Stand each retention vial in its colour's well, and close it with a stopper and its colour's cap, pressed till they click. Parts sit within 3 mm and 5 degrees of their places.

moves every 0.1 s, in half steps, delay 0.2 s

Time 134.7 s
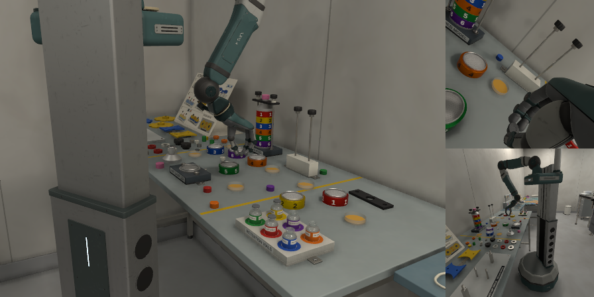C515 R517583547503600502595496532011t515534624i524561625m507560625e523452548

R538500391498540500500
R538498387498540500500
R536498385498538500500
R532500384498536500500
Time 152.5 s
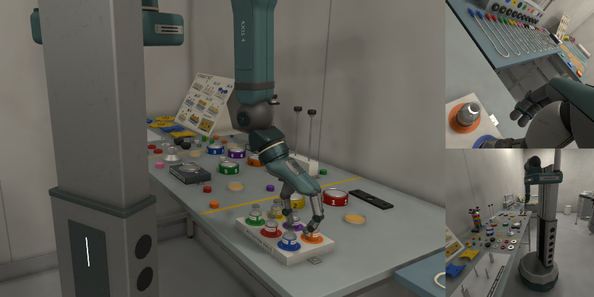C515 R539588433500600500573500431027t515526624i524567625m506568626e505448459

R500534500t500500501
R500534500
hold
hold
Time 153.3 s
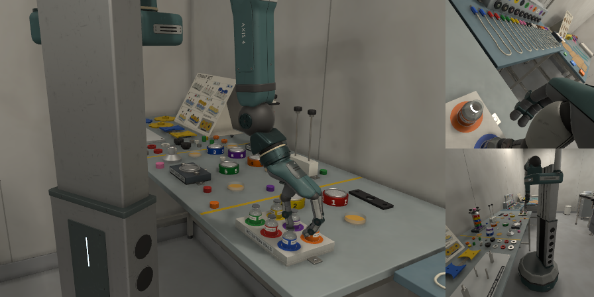C515 R539588434499600502573502432027t515526625i524567625m506568626e506447460

R480470613498484496500t500499499
R482484617500482498500
R484490617502480500500
R484490617502478500500
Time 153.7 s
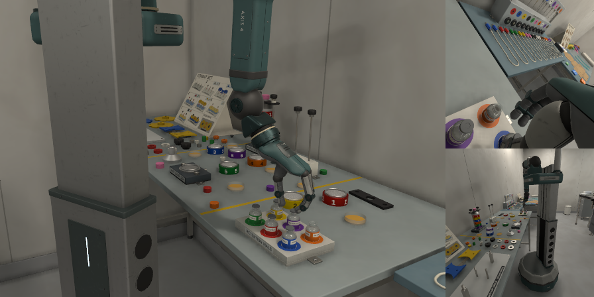C515 R536582448501600500578499437029t515525625i524569625m507569626e509441465

R484490619500476498500
R483492621500474498500
R485492621502472498500
R486492619502470500500
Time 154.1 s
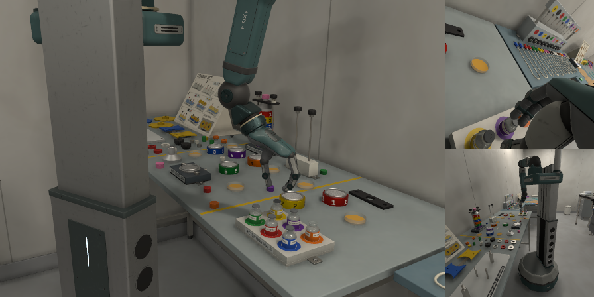C515 R532579475502600500588499452029t515525624i524569625m507569626e519440480

R484490619502468498500
R481490621502468498500
R481490621502466498500
R483492621502464500500
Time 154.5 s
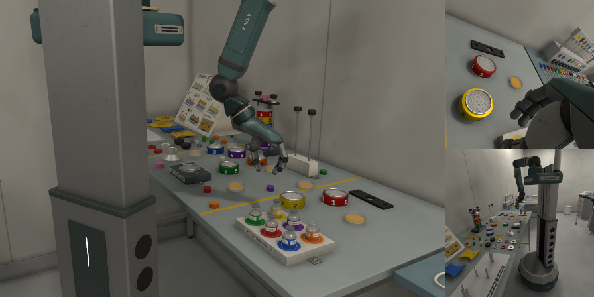C515 R529577495502600501595498469029t515525624i524569625m507569626e524441493

R483492621502462500500
R483490621502460500500
R483490621502460498500
R483490621502460498500
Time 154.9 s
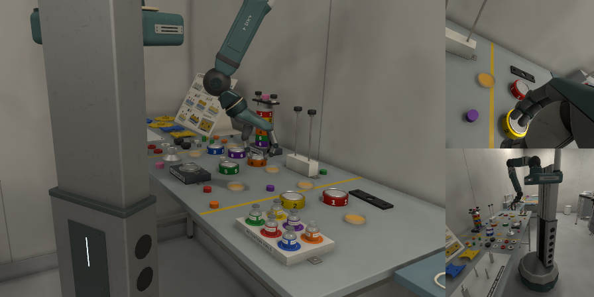C515 R525575519502600502600498494029t515525624i524569625m507569626e528441515

R481490621502460500500
R481490621502462500500
R481492621502462500500
R481490621502464500500
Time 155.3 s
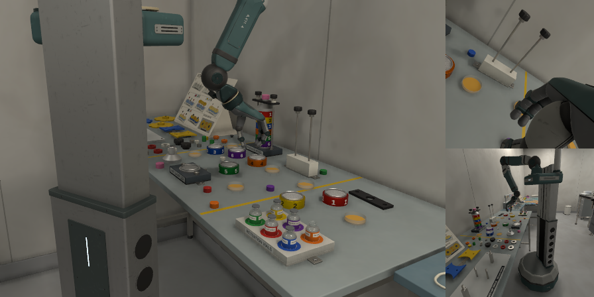C515 R522573546502600504596497526029t515525624i524569625m507569626e522438545

R481490621504466500500
R481490621504468500500
R481490621502468500500
R481490621502470500500
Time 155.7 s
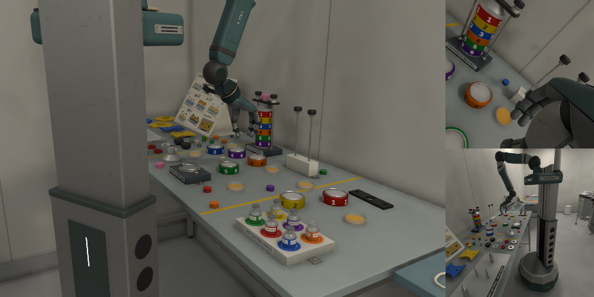C515 R518571570501600505587497549029t515525624i524569625m507569626e512434564

R483488621502474500500
R484490619504476500500
R486490619504478500500
R486490619502480500500
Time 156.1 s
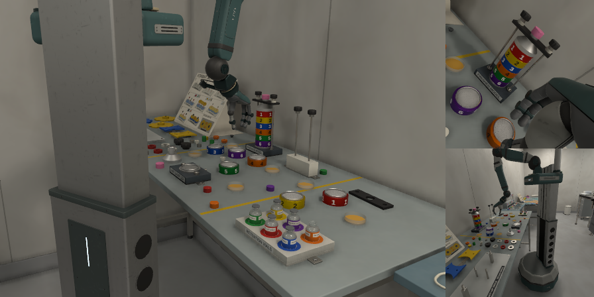C515 R515569595500600506575496566029t515525624i524569625m507569626e500430576

R488488619502482500500
R490488620502482500500
R492488620502484500500
R492490618502486500500
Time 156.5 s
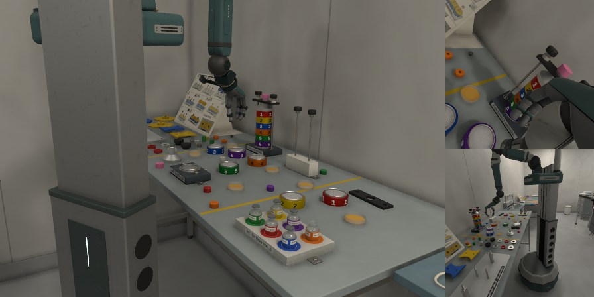C515 R513567616499600507566496575029t515525624i524569625m507569626e493429582

R494490618502488500500
R496490618502490500500
R498488618502490500500
R498490616502490500500
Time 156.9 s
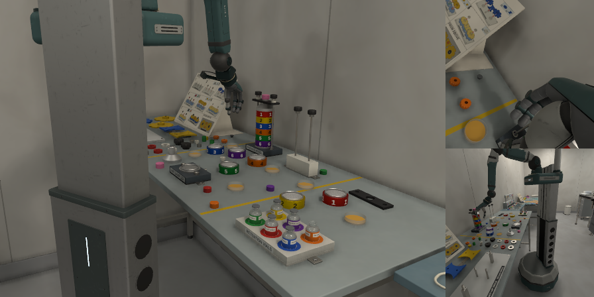C515 R512565640498600508558495581029t515525624i524569625m507569626e486431588

R500490616504492500500
R502490619504494500500
R504490617502494500500
R504490615502494500500
